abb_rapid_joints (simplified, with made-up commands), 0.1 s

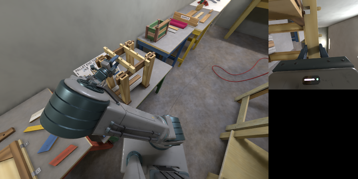R joints -97 41 -46 115 104 -65 53, 482 294 409, 88 -47 0, 0 1 100, 39. Torso joints 482. Base. Camera -7 154 819, 53 3 -85, 5 -100 0
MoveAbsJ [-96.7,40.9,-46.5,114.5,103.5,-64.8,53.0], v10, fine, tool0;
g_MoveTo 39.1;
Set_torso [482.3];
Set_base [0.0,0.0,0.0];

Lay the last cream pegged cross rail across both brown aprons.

MoveAbsJ [-96.6,42.8,-46.3,114.8,103.9,-64.3,55.0], v80, fine, tool0;
g_MoveTo 29.3;
